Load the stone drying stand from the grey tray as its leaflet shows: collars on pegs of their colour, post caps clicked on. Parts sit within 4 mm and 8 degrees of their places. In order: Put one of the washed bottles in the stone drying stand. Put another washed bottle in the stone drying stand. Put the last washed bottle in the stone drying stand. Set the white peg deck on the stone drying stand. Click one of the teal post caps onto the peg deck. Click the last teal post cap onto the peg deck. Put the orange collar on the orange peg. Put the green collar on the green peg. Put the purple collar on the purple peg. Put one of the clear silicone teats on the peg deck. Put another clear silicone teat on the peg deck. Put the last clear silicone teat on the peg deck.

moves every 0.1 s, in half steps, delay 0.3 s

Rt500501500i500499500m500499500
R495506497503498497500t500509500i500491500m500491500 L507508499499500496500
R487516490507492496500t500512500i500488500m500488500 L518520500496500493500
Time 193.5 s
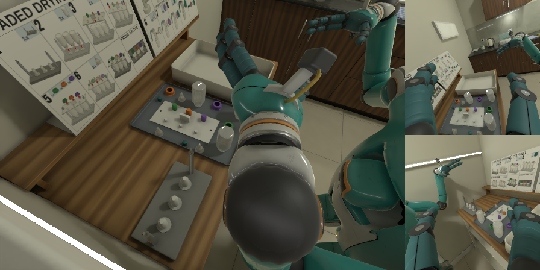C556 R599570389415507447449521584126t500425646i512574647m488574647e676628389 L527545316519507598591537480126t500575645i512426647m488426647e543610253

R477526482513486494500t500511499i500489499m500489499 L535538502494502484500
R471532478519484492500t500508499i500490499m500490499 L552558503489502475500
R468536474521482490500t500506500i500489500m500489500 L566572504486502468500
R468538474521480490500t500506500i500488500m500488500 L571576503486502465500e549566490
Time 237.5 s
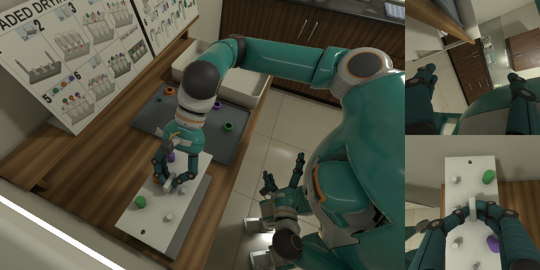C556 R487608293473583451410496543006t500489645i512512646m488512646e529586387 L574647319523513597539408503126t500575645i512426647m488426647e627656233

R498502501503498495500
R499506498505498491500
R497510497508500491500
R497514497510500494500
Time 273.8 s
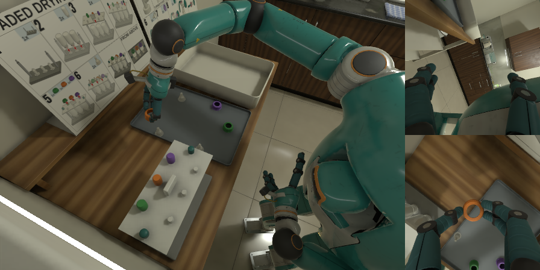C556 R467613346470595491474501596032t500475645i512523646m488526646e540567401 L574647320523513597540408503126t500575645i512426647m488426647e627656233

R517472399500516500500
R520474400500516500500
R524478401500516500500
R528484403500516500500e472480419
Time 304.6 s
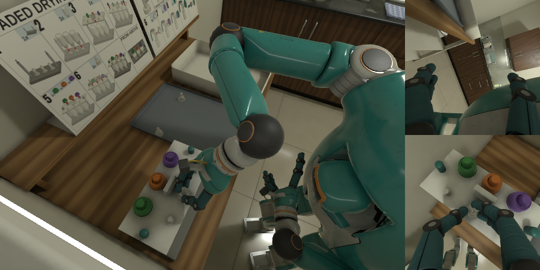C556 R495612288447585492477495597011t500483645i512506646m488516646e520569367 L574647320523513597540408503126t500575645i512426647m488426647e627656233

Rt500497500m500503500
Rm500502500
R498488501i500504501
R496472501t500498500i500504501m500503500
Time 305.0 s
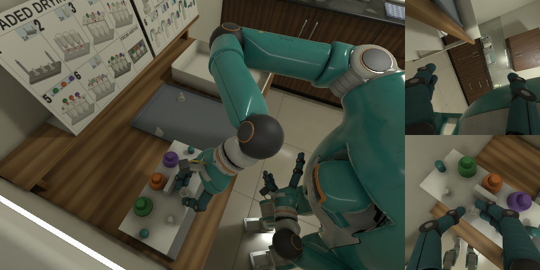C556 R495612288447585492476495597024t500477645i512515646m488521646e520569367 L574647320523513597540408503126t500575645i512426647m488426647e627656233

R480452514500494500500
R457442533499484498500t500498500i500504501
R441456560499478498500i500502500
R435486581499476498500
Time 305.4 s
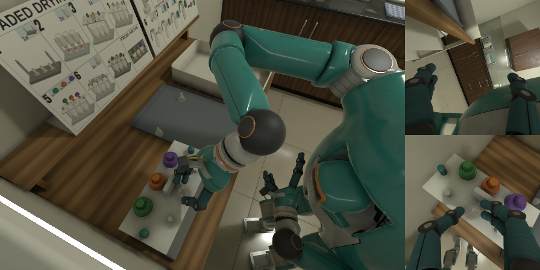C556 R495608288447585491476495597030t500476645i512522646m488523646e520568367 L574647319523513597540408503126t500575645i512426647m488426647e627656233

R438510591499476498500
R445524593497476500500
R450534596497474500500
R456540597499474498500i500499500
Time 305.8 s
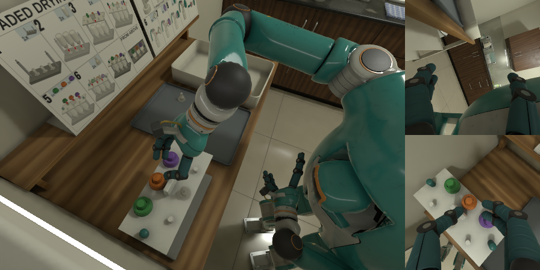C556 R482601302451585482461496592033t500475645i512525647m488525646e526564381 L574647320523513597540408503126t500575645i512426647m488426647e627656233

R460546596500474500500
R465550595500476500500
R472554594499476498500
R477556595497474500500
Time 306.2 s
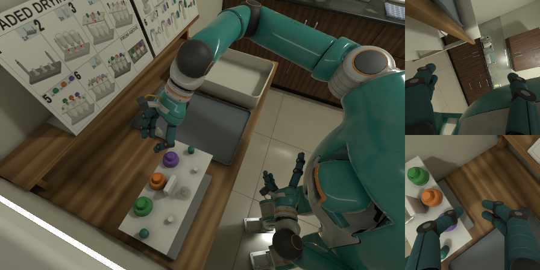C556 R472609322456585472444498583033t500475645i512525646m488525646e537568399 L574647320523513597540408503126t500575645i512426647m488426647e627656233

R483562595497474500500
R488564591500476500500
R495564578500478500500e523516518
R504560561500482500500
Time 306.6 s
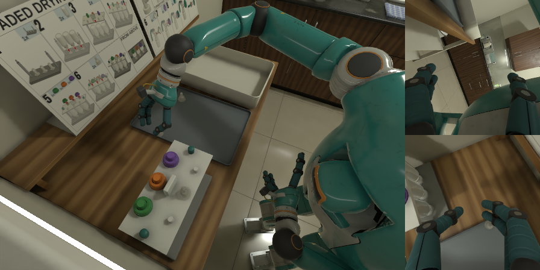C556 R467621342463585463430500571033t500475645i512524646m488525646e547572409 L574647320523513597540408503126t500575645i512426647m488426647e627656233

R506550539500488500500
R504534517
R503520503
hold
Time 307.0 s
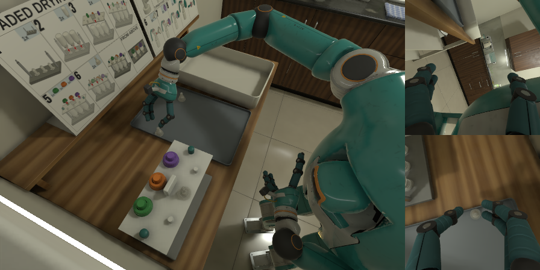C556 R467634357469585457420501560033t500475645i512524646m488525646e552576413 L574647320523513597539408503126t500575645i512426647m488426647e627656233

hold
R499518498
R497536497
R499550498
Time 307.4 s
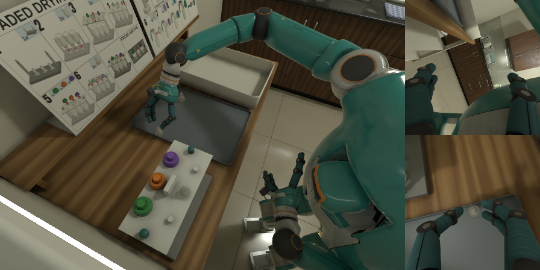C556 R467637359469585457419501559033t500475645i512524646m488525646e553578413 L574647320523513597540408503126t500575645i512426647m488426647e627656233

R500550500t500502500i500498500m500498500
R502542499t500503500
R500526500t500501500
R500512500t500502500i500498500m500498500
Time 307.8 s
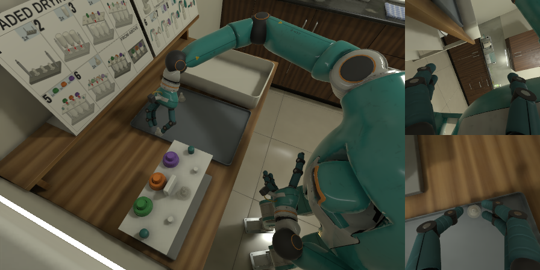C556 R467645358470585457419501559033t500475645i512524646m488525646e552581412 L574647320523513597539408503126t500575645i512426647m488426647e627656233

R500504500t500499500i500500501m500499500
R500502500i500501500
Rt500503500i500496500m500497500
Ri500494499m500496500
